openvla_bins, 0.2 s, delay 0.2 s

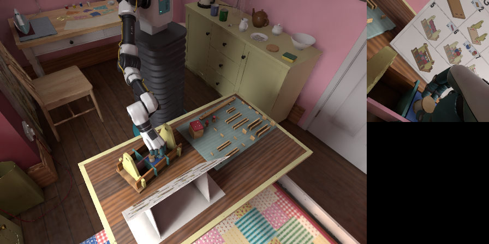R -119 138 1033, -5 69 72, 73 52 -44, 20, tips 16 28 124, 21 64 125, 3 63 125, -10 40 66, -22 39 60. Base. Camera 966, 3 -67 -74

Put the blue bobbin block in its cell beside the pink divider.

128 130 130 128 128 128 13 128 128 128 128 128 128 128 128 128 128 128 128 128 128 128 128 128 128
